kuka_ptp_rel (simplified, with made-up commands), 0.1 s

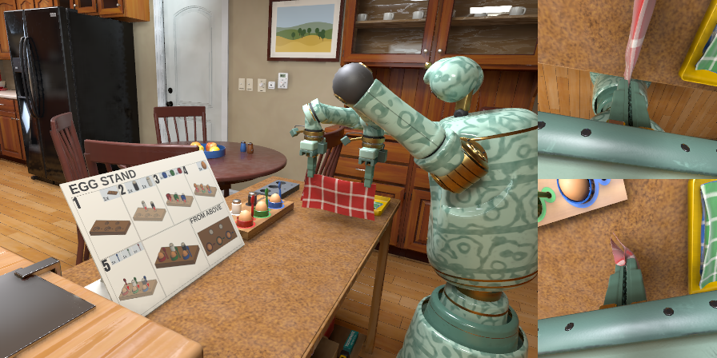R joints 113 -5 -86 63 136 -123 112, 554 60 939, 0 -5 -100, -2 -100 5, 2. L joints 144 23 -109 130 138 -76 116, 357 57 940, 0 -5 -100, -2 -100 5, 2. Torso joints 194. Base. Camera 105 1162 1252, 47 -84 -28, -87 -50 4

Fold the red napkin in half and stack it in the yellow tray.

R: PTP_REL {A1 0.36, A2 1.73, A3 -0.65, A4 1.57, A5 0.58, A6 -0.60, A7 0.36}
R: GRIP(0.0)
L: PTP_REL {A1 -0.51, A2 -1.35, A3 0.61, A4 -1.25, A5 -0.86, A6 1.13, A7 0.31}
L: GRIP(0.8)
